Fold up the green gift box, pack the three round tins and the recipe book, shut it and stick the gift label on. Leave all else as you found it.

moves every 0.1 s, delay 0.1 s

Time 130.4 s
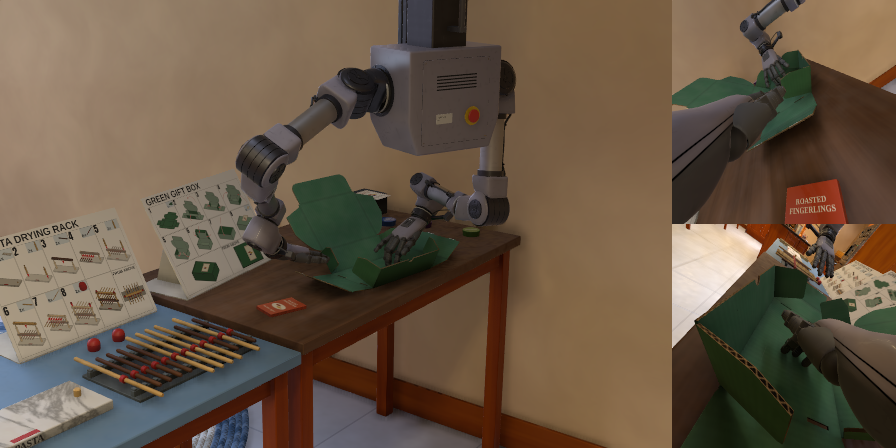C517 R555732907495599488422489439000t557604574i525599625m505607625r485598622l456622585e606676858 L478720830513598517442522422028t556396574i530357597m505350606r480355597l456379587e462619751

L469529469495499504500
L482535481
L497536495
L506529505499501500500
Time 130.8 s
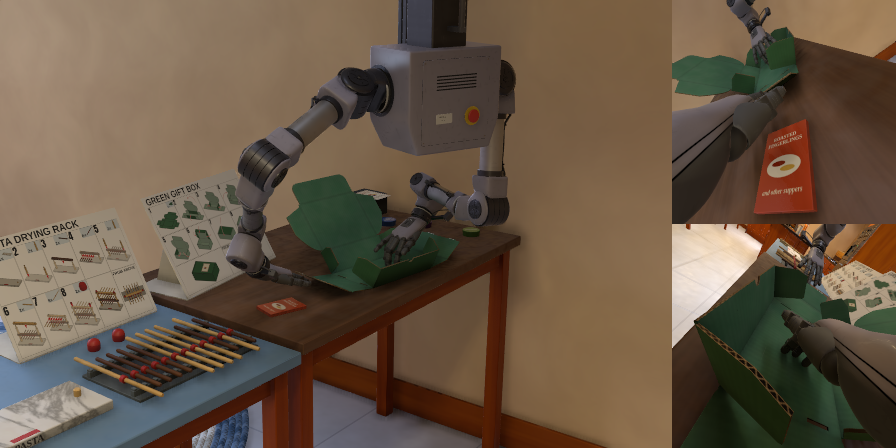C517 R555732907495599488422489438000t557604574i525599625m505606625r485598622l456622585e606676858 L467733819508599512442515420028t556396574i530357597m505350606r480355597l456379587e463622751

L509517512499503500500
L513509520500506500500
L519504528502508499500
L522501531502509498500
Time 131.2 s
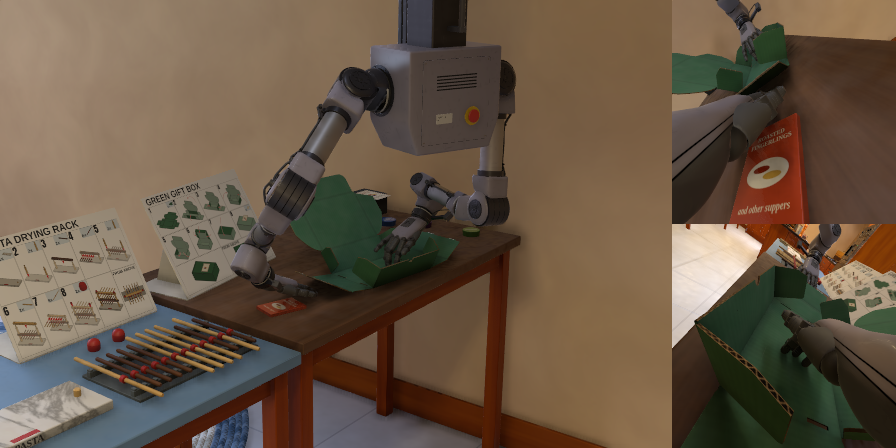C517 R555732907495599488422489439000t557604574i525599625m505607625r485598622l456622585e606676858 L472740825510599512437515424028t556396574i530357597m505350606r480355597l456379587e477639752

L523500531502508498500
L523499529502506498500
L521496525502504497500
L520488522503502496500
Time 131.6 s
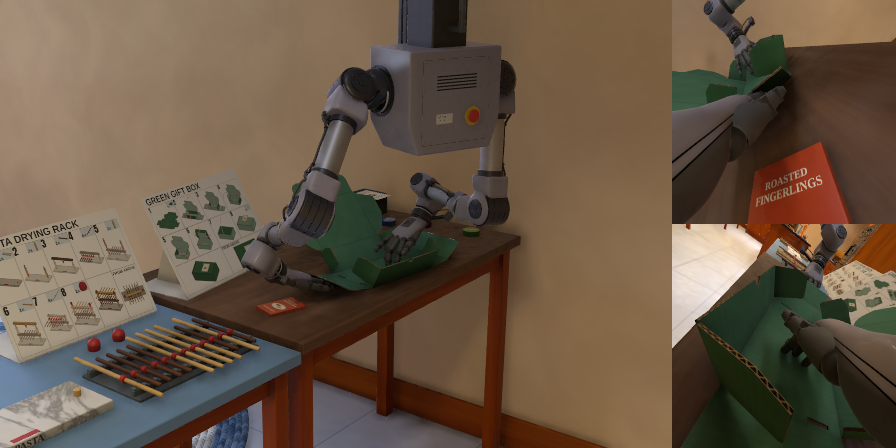C517 R555732907495599489422489438000t557604574i525599625m505607625r485598622l456622585e606676858 L481740838514598514430520431028t556396574i530357597m505350606r480355597l456379587e488652758

L519481520504501496500
L519479518504500497500
L518482516503500497500
L512489510
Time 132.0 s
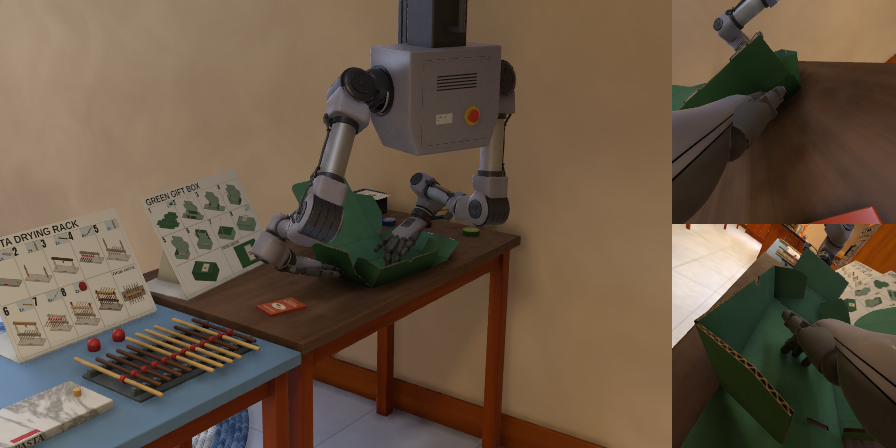C517 R555732907495599488422489439000t557604574i525599625m505607625r485598622l456622585e606676858 L489732846519597518430526433027t556396574i530357597m505351608r480355598l456379587e493655760

Lm500495493
Lm500494492
L501500500m500493491
L503500502m500493490
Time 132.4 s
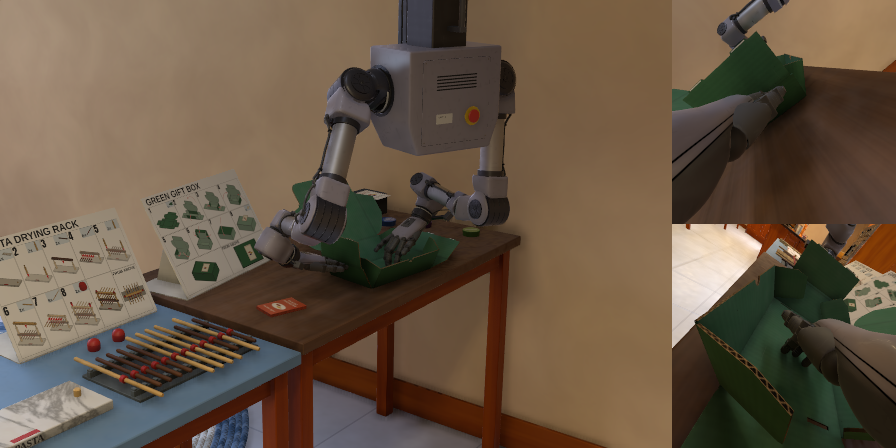C517 R555732907495599488422489439000t557604574i525599625m505607625r485598622l456622585e606676858 L491731848520596519431527433027t556396574i530357597m505352608r480355597l456379587e495656760

R502506500 L508499507502499498500m500493489
R503507500 L514498513503499497500m500493489
L517499516
R503508501 L517500517m500497494
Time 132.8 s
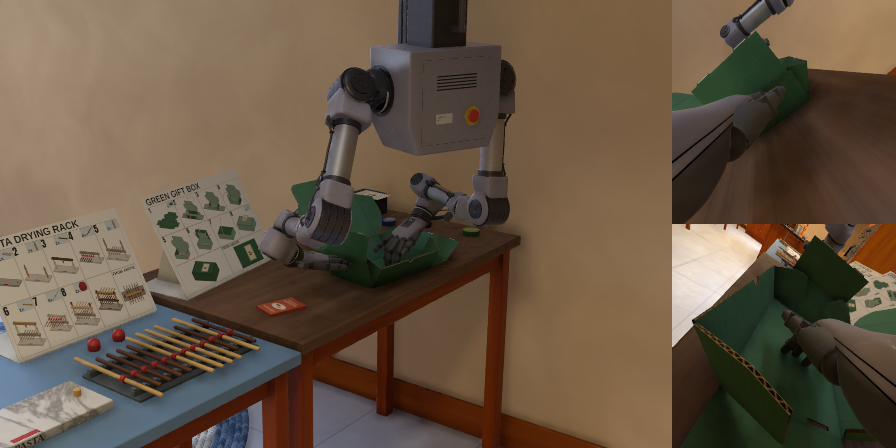C517 R555732907494599488422488439000t557604574i525599625m505606625r485598622l456622585e606676858 L495730851522595521432530433028t556396574i530357597m505348602r480355597l456379587e498658762

L514502514m500496494
L510502510
R502507500 Lm500496496
L503500502
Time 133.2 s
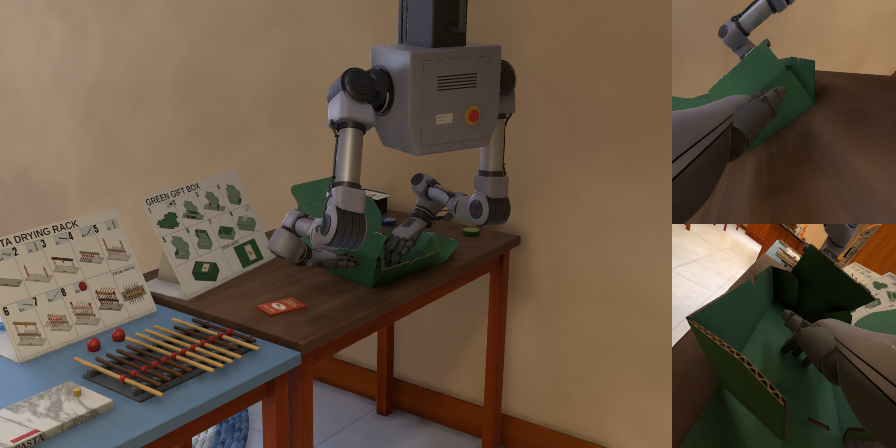C517 R555732907494599488422488438000t557604574i525599625m505607624r485598622l456622585e607676859 L500731856522595522432531434029t556396574i530357597m505347600r480355597l456379587e507663767

hold
L501500500m500497497
L499500499m500497498
L495499496
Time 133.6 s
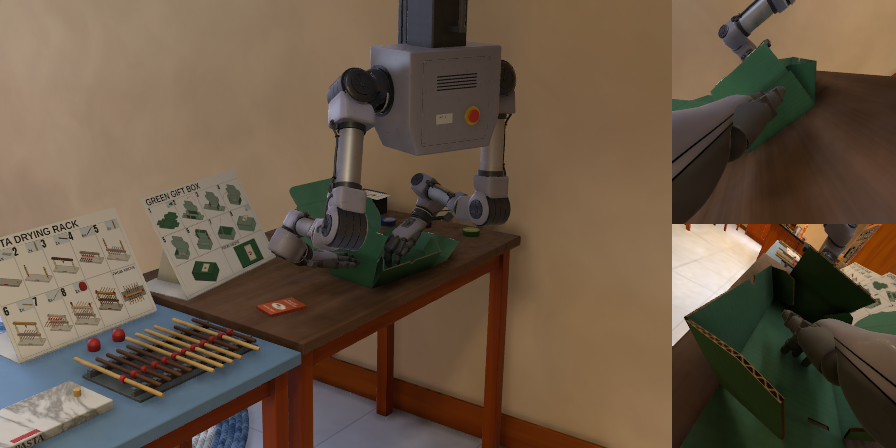C517 R555732907494599488422488438000t557604574i525599625m505607624r485598622l456622585e607676859 L500731856522595522432531434029t556396574i530357597m505346599r480355597l456379587e508663767

L489498489499500501500
L483498483498500502500
L481500481498500502500m500499499
L482502482498500502500m500499500
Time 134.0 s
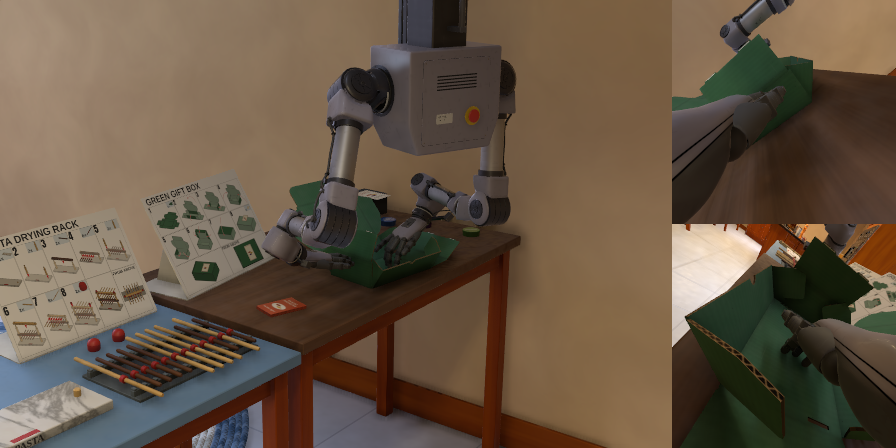C517 R555732907494599488422488438000t557604574i525599625m505607624r485598622l456622585e607676859 L495730851521596520432529433030t556396574i530357597m505344598r480355597l456379587e501660763

L485503484498500502500
L487504487
L493502493499500501500m500503504
hold
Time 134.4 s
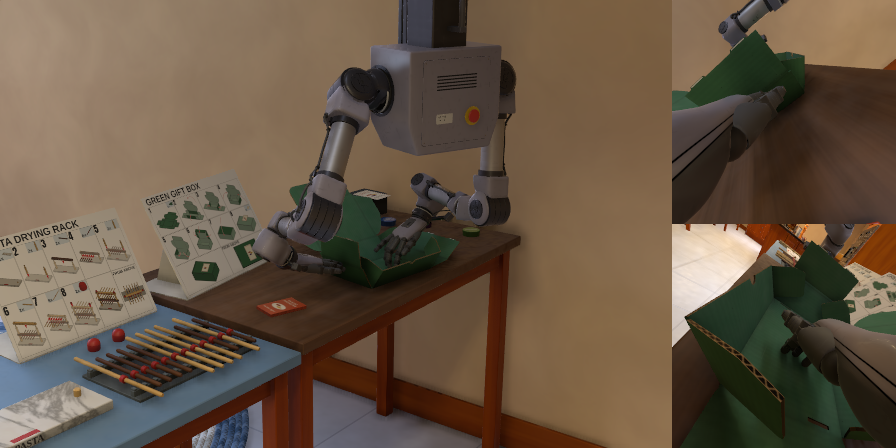C517 R555732907494599488422488438000t557604574i525599625m505607624r485598622l456622585e607676859 L488732845519596518431526432031t556396574i530357597m505343598r480355597l456379587e493654759

hold
hold
L500500499m500501501
hold
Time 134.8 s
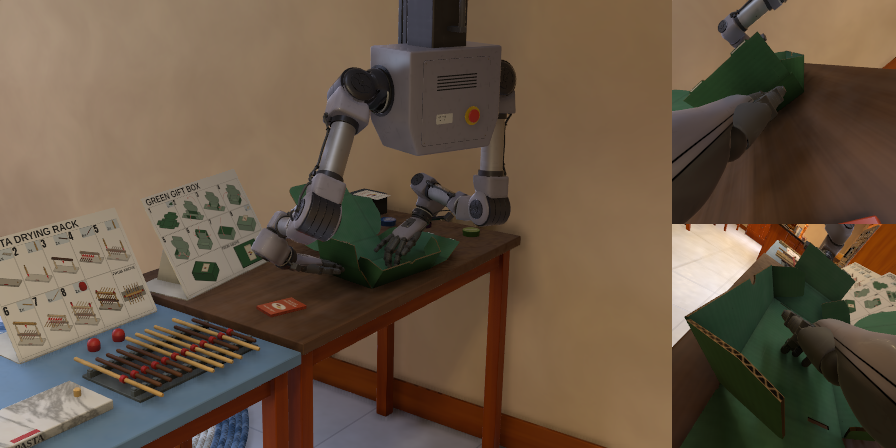C517 R555732907494599488422488438000t557604574i525599625m505607624r485598622l456622585e607676859 L488732845519597518431526432029t556396574i530357597m505346601r480355597l456379587e492654759

R501507501 L499500501 B499500500
R500507502 L497500502 B497499501
R499507503 L496500504 B495498501
R497507504 L495500505500501500500 B494498502
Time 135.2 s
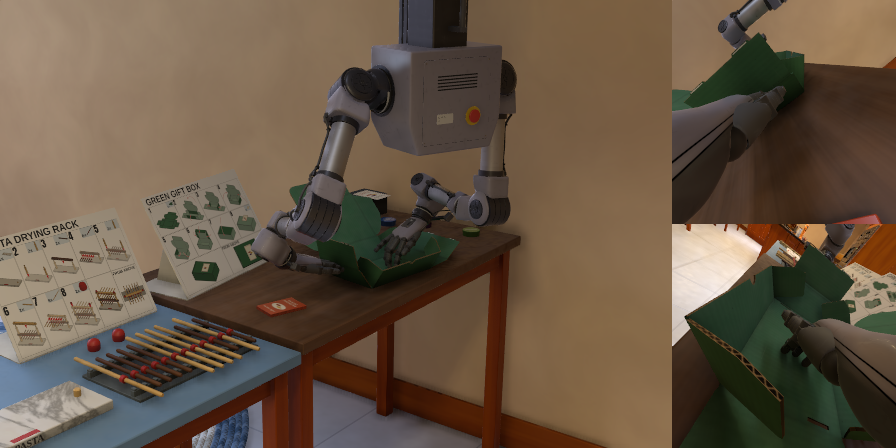C517 R555732907494599488422488438000t557604574i525599625m505607624r485598622l456622585e607676859 L488732845518597518431526432029t556396574i530357597m505347603r480355597l456379587e492654758

R496507506 L494501506 B492497502
R495507507502502496500 L492501507m500499499 B491497502
R495507508 L492500508 B489496503
R493507509 L491499510 B488496503
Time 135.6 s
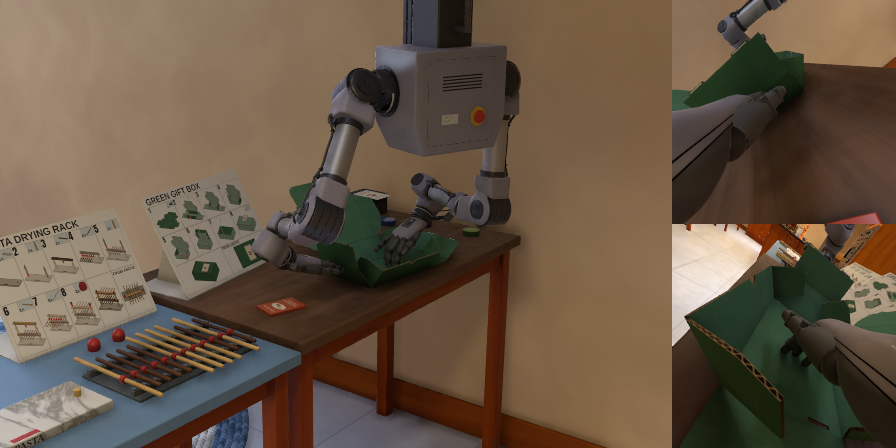C517 R555732907494599488422488438000t557604574i525599625m505607624r485598622l456622585e607677859 L488732845519597518431526433029t556396574i530357597m505347602r480355597l456379587e494656759

R492507510 L490500511500501500500 B487495503
R492507510 L489500512 B486495503
R491507511502502496500 L488500513 B485495504
R491507512 L487500512500501500500 B484495504
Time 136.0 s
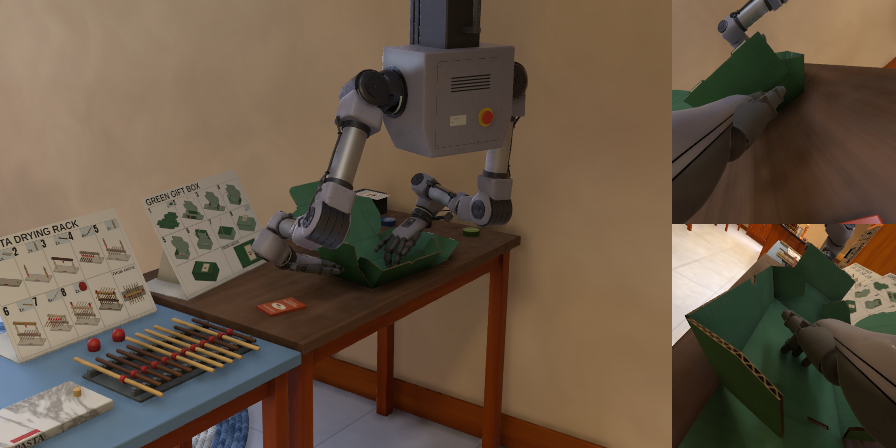C517 R555732907494599488423488438000t557604574i525599625m505607624r485598622l456622585e608677859 L488732846519597518431526433029t556396574i530357597m505347602r480355597l456379587e497659759

R490507512 L487500512 B484494504
R490507512501502496500 L486500513 B483494504
R490507512 L487500513 B484494505
R490507512502502496500 L487500513500501500500 B484495505
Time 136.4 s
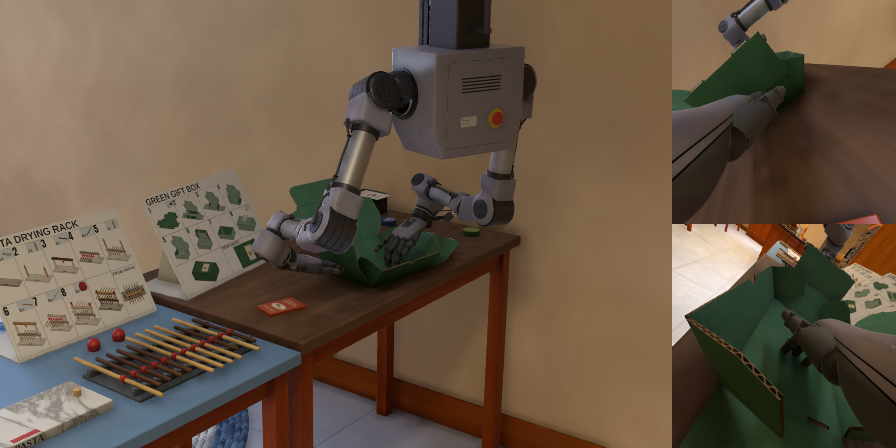C517 R555732907494599488422487438000t557604574i525599625m505607624r485598622l456622585e610677860 L488732846519597518431526432029t556396574i530357597m505346602r480355597l456379587e501662760

R491507511 L488500513 B484495504
R491507511502502496500 L488500512 B485495503
R491507510 L489500511 B486495503
R492507509 L489500511500501500500 B487495504
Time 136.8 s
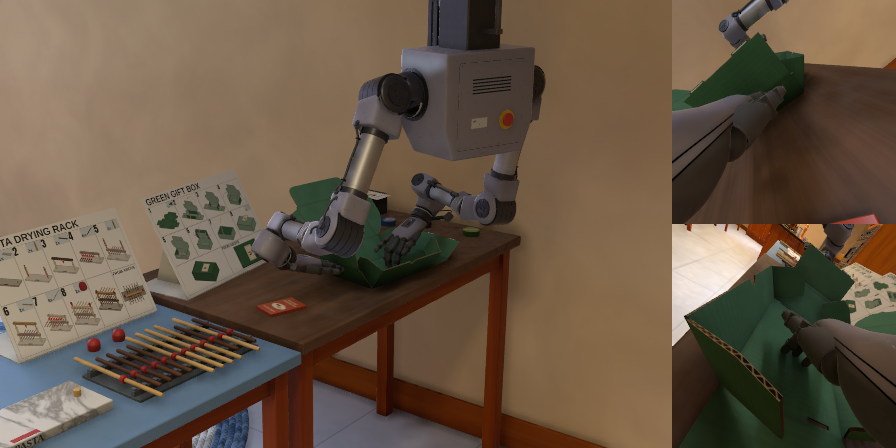C517 R555732907494599488422488438000t557604574i525599625m505607624r485598622l456622585e611676861 L488732845519596518431526432029t556396574i530357597m505346602r480355597l456379587e505664761

R493507509 L490500510 B488496503
R494507508502502496500 L491500508 B489496503
R495507507 L492500507 B490497502
R496507506 L494500506 B491497502
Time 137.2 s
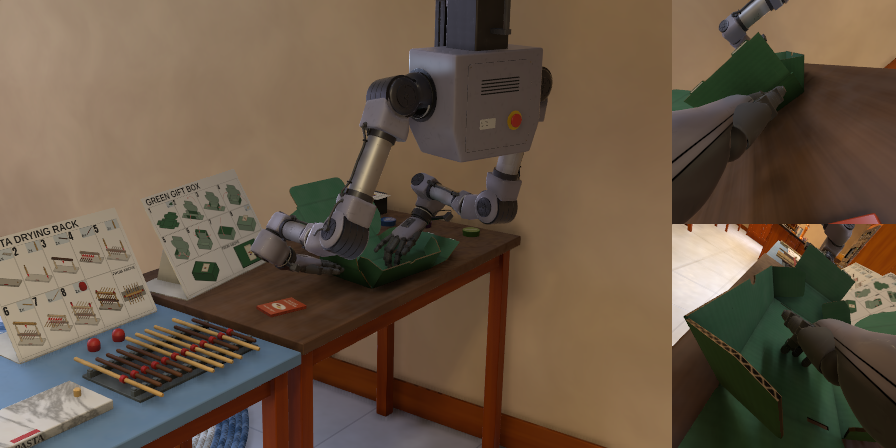C517 R555732907494599488423488438000t557604574i525599625m505607624r485598622l456622585e612676861 L488732845519596518431526432029t556396574i530357597m505346602r480355597l456379587e507666763

R497507505 L495500505500501501500 B493498502
R498507503 L496500504 B495498502
R500507502
L499500501
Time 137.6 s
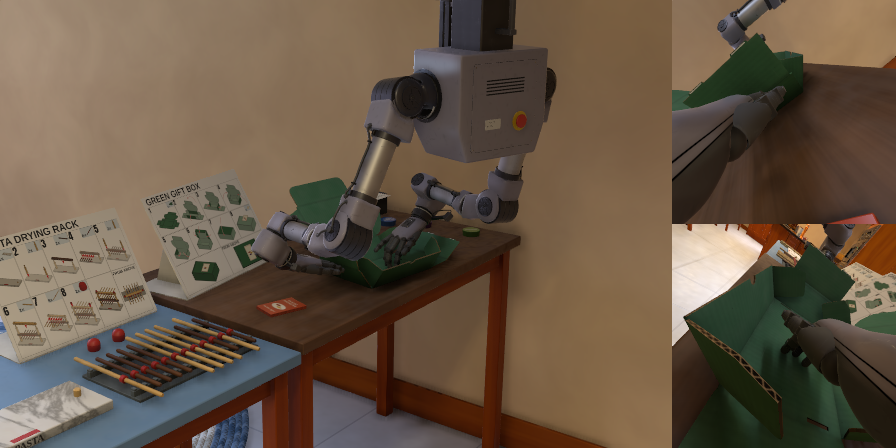C517 R555732907494599488423488438000t557604574i525599625m505606624r485598622l456622585e612675862 L488732845518597518431526433029t556396574i530357597m505346602r480355597l456379587e509667763

hold
hold
hold
R500500500500500500500t499500500i503531485m500546478r496540482
Ri505542474m500555467
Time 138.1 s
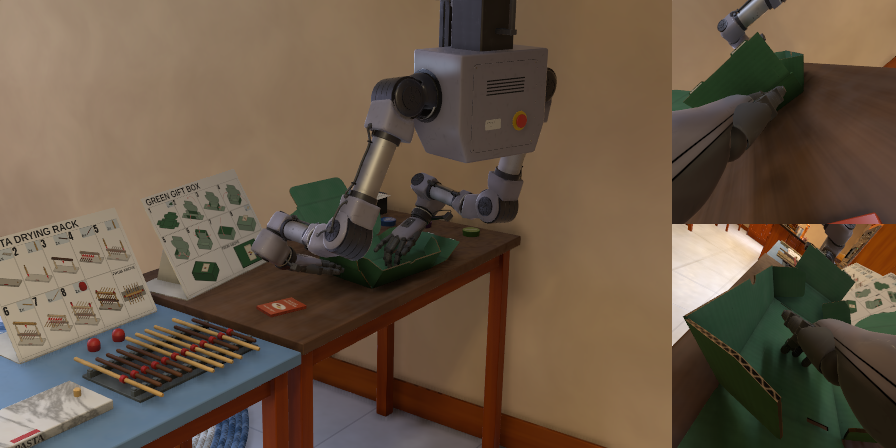C517 R555732907494599488423488438000t556604574i525599625m505606625r485599622l456622585e612675862 L488732845518597518431526433029t556396574i530357597m505346602r480355597l456379587e509667764

Rm500549468
Ri502518484m500512488r499510492
Ri501507493m500497504r499508492
Rm500495507
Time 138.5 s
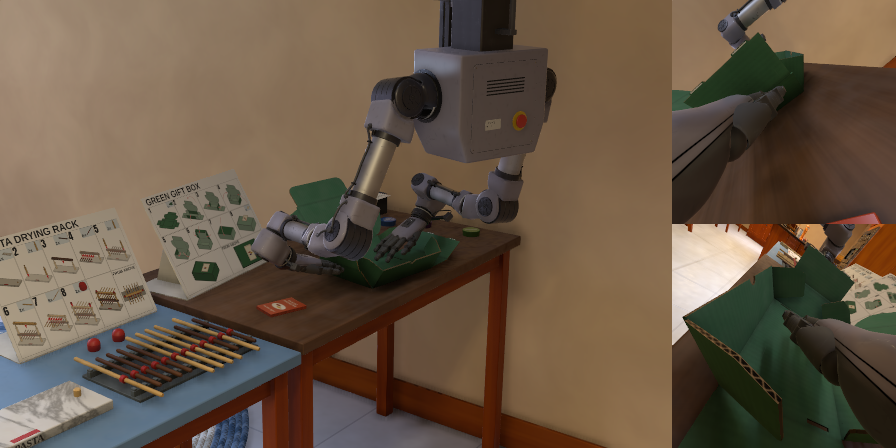C517 R555732907494599488423487438031t555604574i530641599m505658596r481639604l456622585e613675862 L488732845518597518431526433029t556396574i530357597m505346602r480355597l456379587e509667764

Rm500497504
hold
Rm500500499
R501493500m500499500 L502498494501499499500
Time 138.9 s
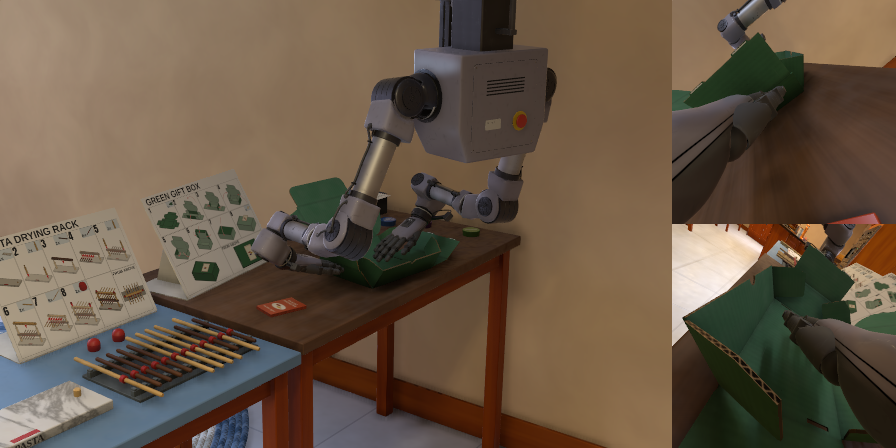C517 R555732907494599488423488438030t555604574i530643597m505654602r480645598l456622585e612675862 L488732845518597518431526433029t556396574i530357597m505346602r480355597l456379587e509667764

R501477501 L505494482502497497500
R502468502499500500500 L511493470503496496500
R504474505497501501500 L520496466504497496500
R508485511494501502500m500501500 L531499467505497496500
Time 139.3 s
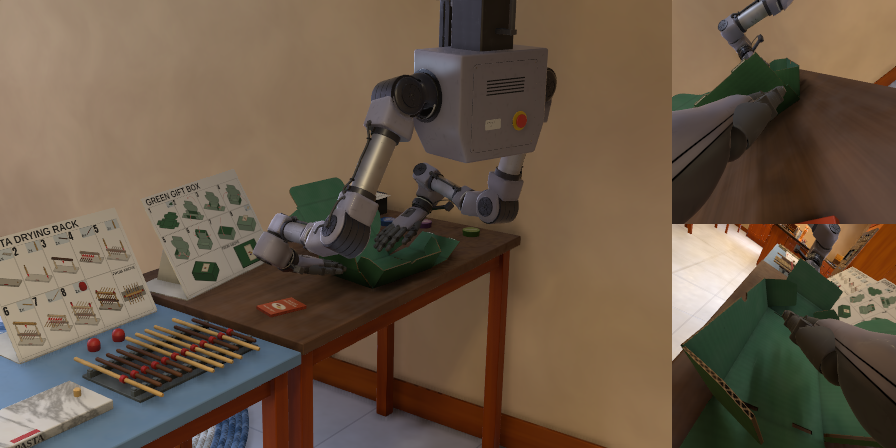C517 R556723908494599487423487438030t555604574i530643597m505653602r480645598l456622585e613675861 L491729837521595522435530431029t556396574i530357597m505346602r480355597l456379587e508662754

R513491517489502504500 L540501467505498495500
R513493520486503505500 L544501464505498495500
R512494518484503505500 L544502466505498495500
R507493517484503504500 L546502470503498495500
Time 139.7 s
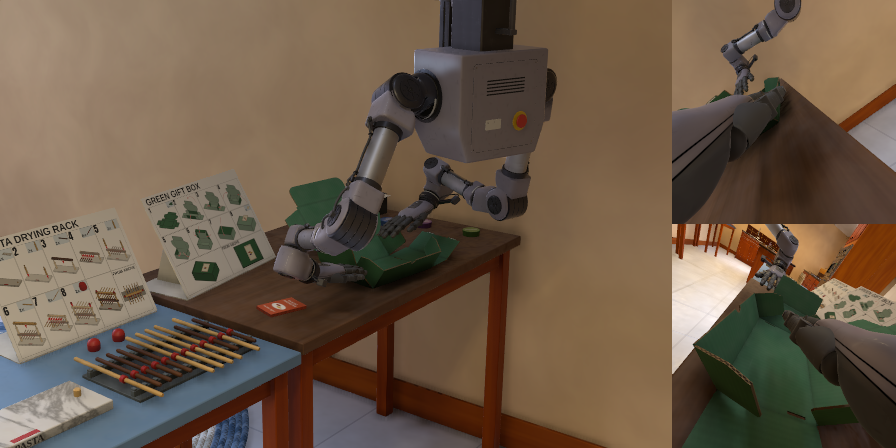C517 R560719914488595473422474443030t555604574i530643597m505654602r480645598l456622585e621675872 L508729823526592529439539431029t556396574i530357597m505346602r480355597l456379587e511652738

R503492517483503503500 L551502478501497493500
R499493517483503502500 L552502489500497492500
R497495515485502501500 L548503501499499492500
R493498512487501501500 L545504513499500492500
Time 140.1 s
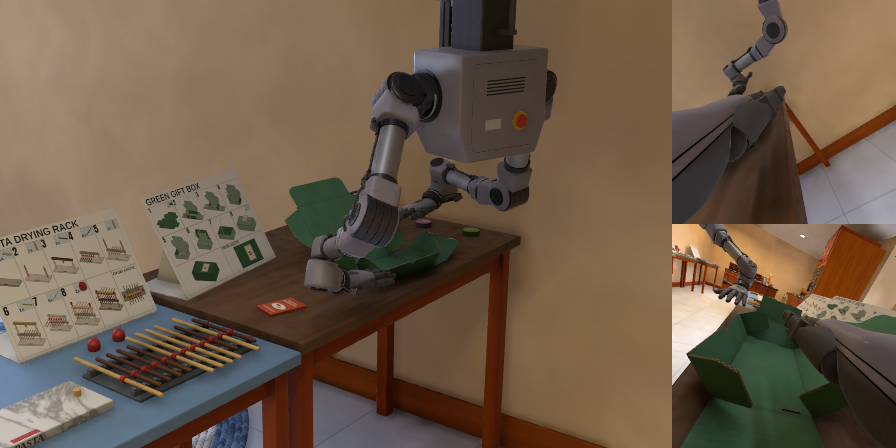C517 R561716919483585451421458455030t555604574i530643597m505654602r480645598l456622585e624672886 L529730816533589532446545429029t556396574i530357597m505346602r480355597l456379587e523648729

R490500510490500501500 L543505526499500492500
R490502508491500501500 L543506534499500492500
R492502507494500501500 L539507537499500494500
R495503504496500501500 L531506534499500496500
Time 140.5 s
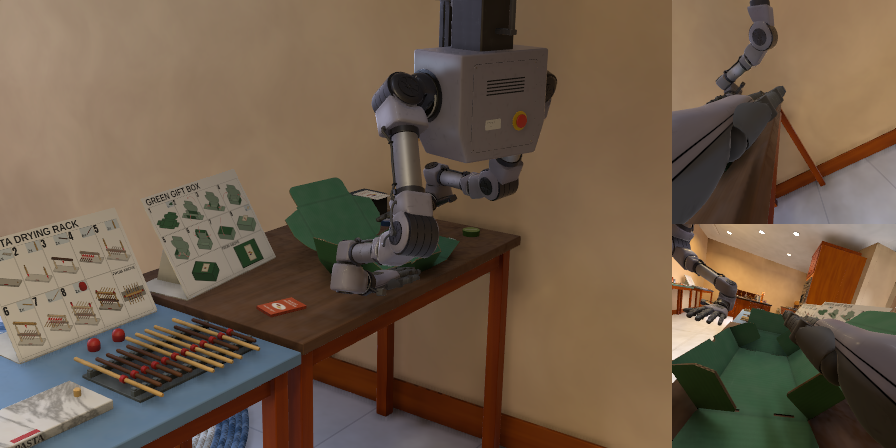C517 R557715923482577439422451462030t555604574i530643597m505654602r480645598l456622585e619667896 L547732827542585531451550429029t556396574i530357597m505346602r480355597l456379587e545658738

R497505501 L523505528
R499507499 L518505524500500499500
R500509499 L515505521
R500510500 L513505519500500499500
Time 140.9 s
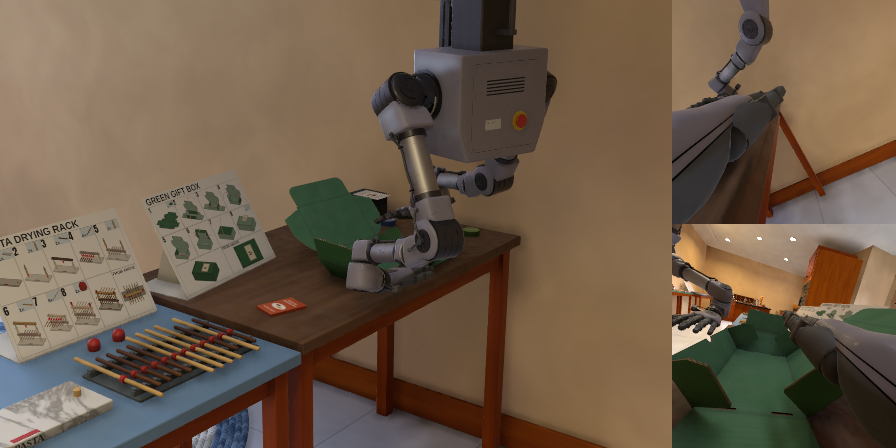C517 R556717923481575437422450463030t555604574i530643597m505654602r480645598l456622585e616664899 L557735838545584531452551429029t556396574i530357597m505346602r480355597l456379587e561665752

R500509501 L511504518
R500508500 L509504515
R501506499 L508503512501500500500
R503504496 L505502508
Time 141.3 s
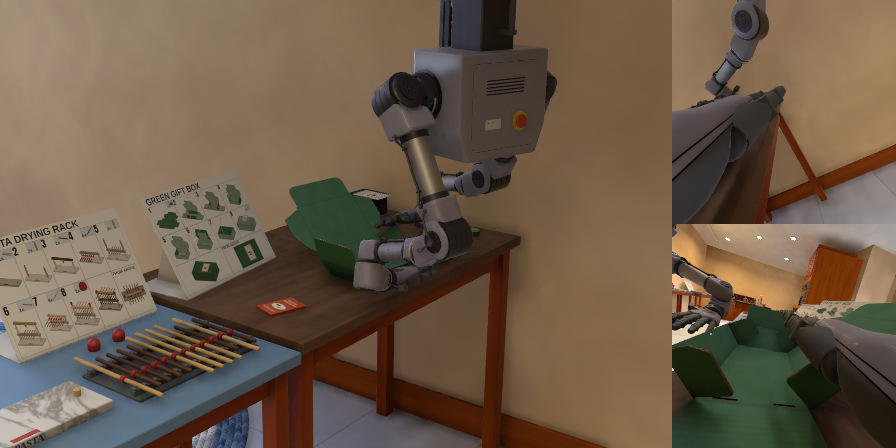C517 R556721923481575437422450463030t555604574i530643597m505654602r480645598l456622585e614663901 L561736845545584531453552429029t556396574i530357597m505346602r480355597l456379587e567667761

R508502490 L502501504
R512502484
R514504482
R513506483
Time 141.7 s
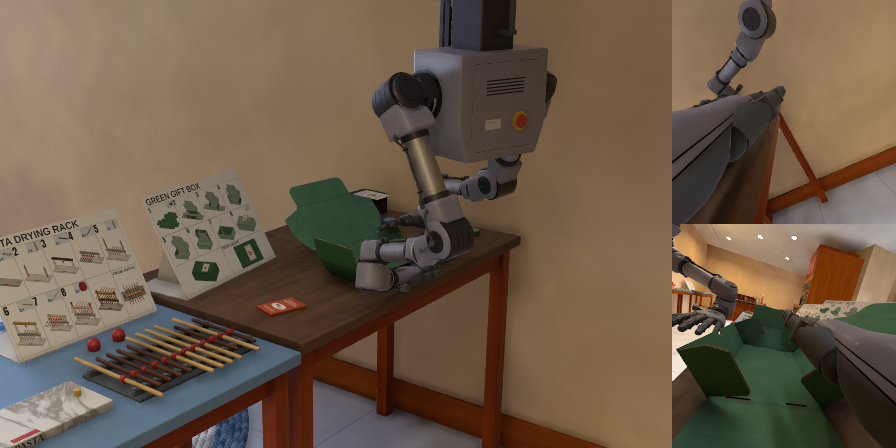C517 R560722919481576437422450463030t555604574i530643597m505654602r480645598l456622585e617666896 L562737847545583531453552429029t556396574i530357597m505346602r480355597l456379587e568667763

R512509485
R511512486l500499501
R509514488
R505513491l500499502
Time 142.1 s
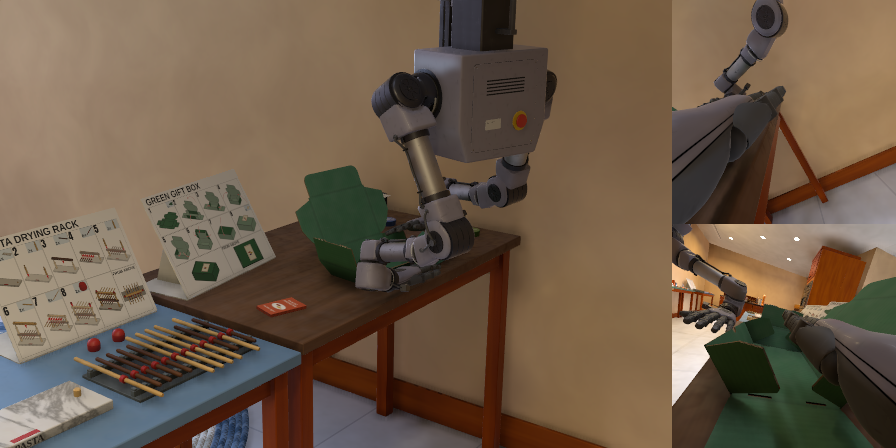C517 R564724914480576439423449462030t555604574i530643597m505654602r480645598l455624583e624670890 L562737847545583531453552429029t556396574i530357597m505346602r480355597l456379587e568667763

R502510494
hold
hold
Rl501495507
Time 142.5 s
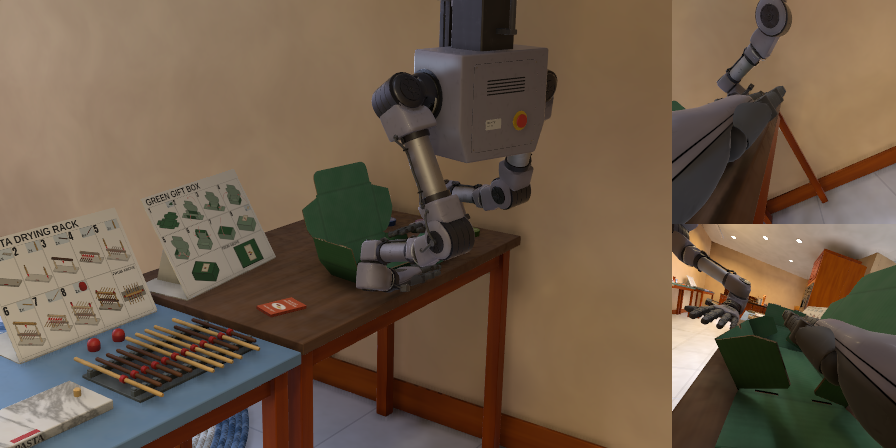C517 R565726913478577440424448461030t555604574i530643597m505654602r480645598l455626580e626671888 L562737847545583531453552429029t556396574i530357597m505346602r480355597l456379587e568667763

Rl501494507
Rl501494508
Rl501494507 L498500499
Rl502494507
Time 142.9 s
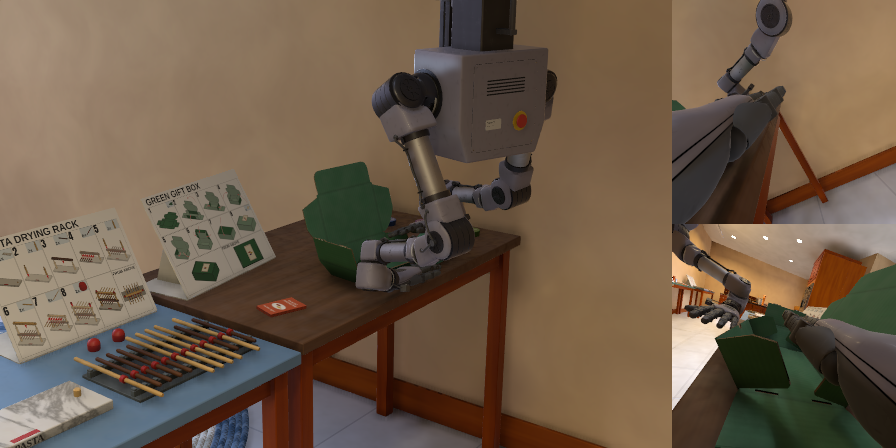C517 R565726913477577441424447461030t555604574i530643597m505654602r480645598l455624583e626671888 L562737847545583531453552429029t556396574i530357597m505346602r480355597l456379587e568667763

Rl501495506
Rl501496504 L499499499
hold
Rl500499500
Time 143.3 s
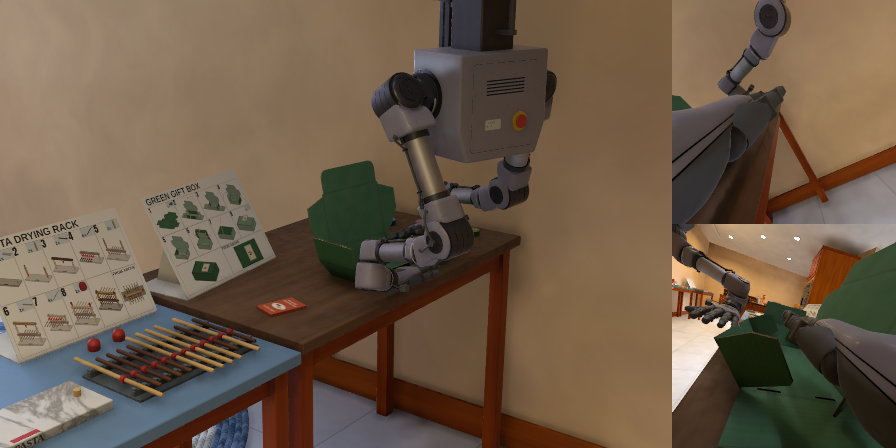C517 R565727912480576439423449462030t555604574i530643597m505654602r480645598l457618590e625671888 L562737847545584531453552429029t556396574i530357597m505346602r480355597l456379587e568667763

Rl500501499
Rl500502498
R498501492
R496500483l500501499
R493501477l500501498
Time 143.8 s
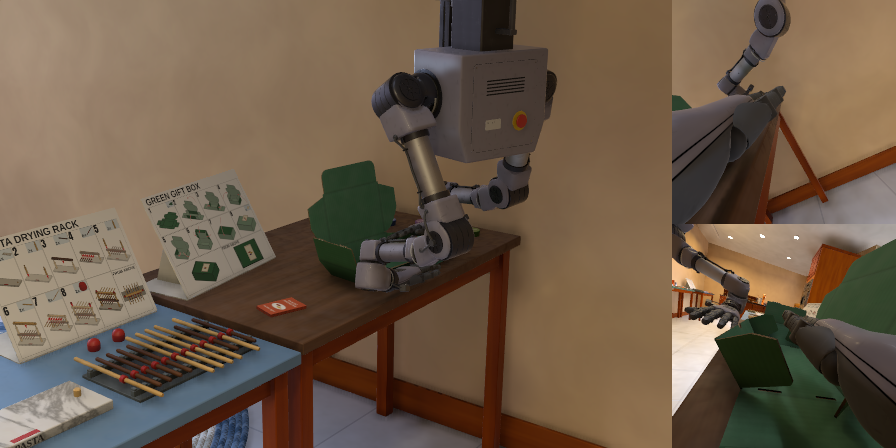C517 R565727911481576438422450463030t555604574i530643597m505654602r480645598l456619589e625671888 L562737847545583531453552429029t556396574i530357597m505346602r480355597l456379587e568667763

R490502476l500502498
R487502479l499503497
R485502480
R482502483
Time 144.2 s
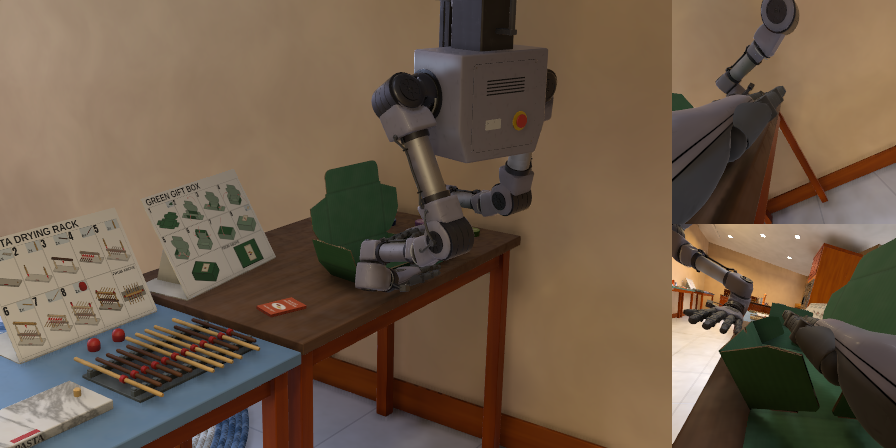C517 R562727902481576438422450463030t555604574i530643597m505654602r480645598l456621586e625674879 L562737847545584531453552429029t556396574i530357597m505346602r480355597l456379587e568667763

R479502487l500501499
R476502491
R475503494
R480499497
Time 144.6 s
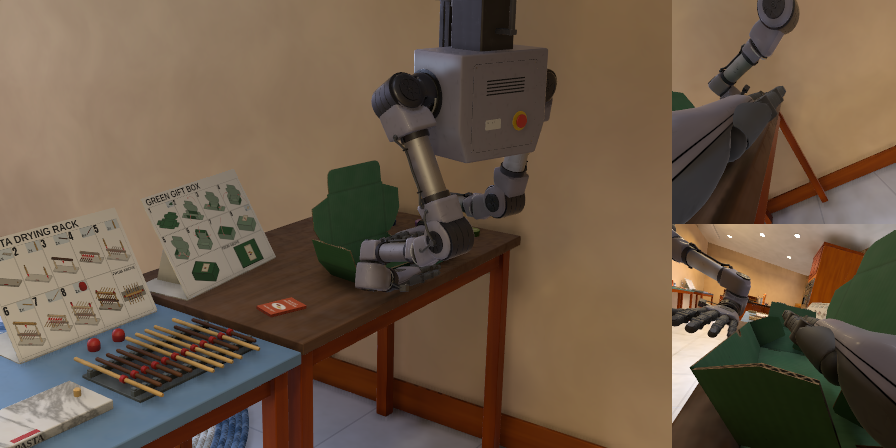C517 R554728897481576438422450463030t555604574i530643597m505654602r480645598l456623584e619674875 L562737847545584531453552429029t556396574i530357597m505346602r480355597l456379587e568667763

R489494499
R498483501
R502473501
R506474508l500499501
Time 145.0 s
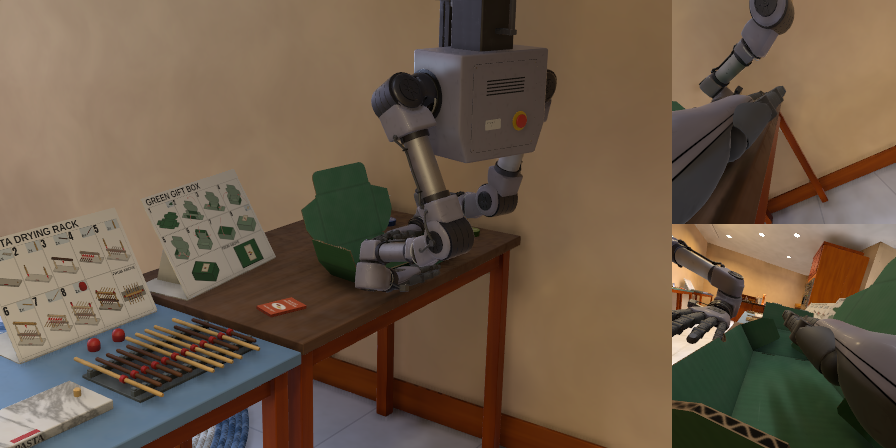C517 R548725896481576437422450463030t555604574i530643597m505654602r480645598l456623584e615674875 L562737847545584531453552429029t556396574i530357597m505346602r480355597l456379587e568667763

R509481516499501500500
R514486532498502501500
R519489543498503503500
R520492546498503503500m500500499
